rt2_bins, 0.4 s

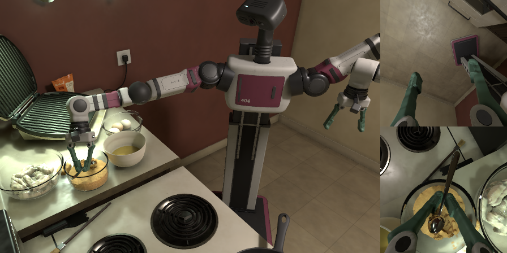R 501 -591 130, 47 12 -87, 9 -99 -8, 6. L 271 287 234, 0 0 -100, 0 -100 0, 100. Camera 1183 -135 775, -83 -11 -54, -14 99 1

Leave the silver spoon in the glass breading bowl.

0 129 127 125 126 130 126 179 128 128 128 128 128 128 0
